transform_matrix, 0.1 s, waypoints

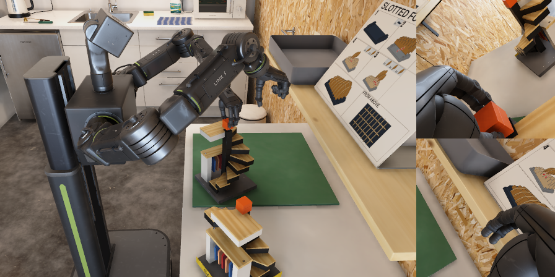R 550 -201 1180, 13 6 -99, 90 42 14, 60, tips 12 3 104, 19 76 105, 5 75 105, -8 33 55, -18 33 50. L 459 -50 1022, 6 -11 -99, -47 87 -12, 23, tips 12 -19 104, 19 -54 105, 5 -55 105, -9 -36 47, -18 -35 43. Base. Camera 318 -1010 1561, 6 85 -53, 100 -7 1
right matrix: -0.424 0.897 0.128 0.550 0.906 0.420 0.060 -0.201 0.000 0.142 -0.990 1.180; gripper: 0.060; thumb: 0.012 0.003 0.104; index: 0.019 0.076 0.105; middle: 0.005 0.075 0.105; ring: -0.008 0.033 0.055; little: -0.018 0.033 0.050
left matrix: -0.881 -0.469 0.057 0.459 -0.472 0.874 -0.110 -0.050 0.002 -0.124 -0.992 1.022; gripper: 0.023; thumb: 0.012 -0.019 0.104; index: 0.019 -0.054 0.105; middle: 0.005 -0.055 0.105; ring: -0.009 -0.036 0.047; little: -0.018 -0.035 0.043
base: 0.000 0.000 0.000

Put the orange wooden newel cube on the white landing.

right matrix: -0.424 0.897 0.128 0.551 0.906 0.420 0.060 -0.201 0.000 0.141 -0.990 1.180; gripper: 0.061; thumb: 0.012 0.001 0.104; ring: -0.008 0.034 0.055
left matrix: -0.883 -0.466 0.058 0.459 -0.470 0.874 -0.122 -0.050 0.006 -0.135 -0.991 1.010; gripper: 0.008; thumb: 0.014 -0.040 0.097; index: 0.018 -0.044 0.102; middle: 0.004 -0.045 0.101; ring: -0.009 -0.035 0.047; little: -0.018 -0.034 0.044
base: 0.000 0.000 0.001
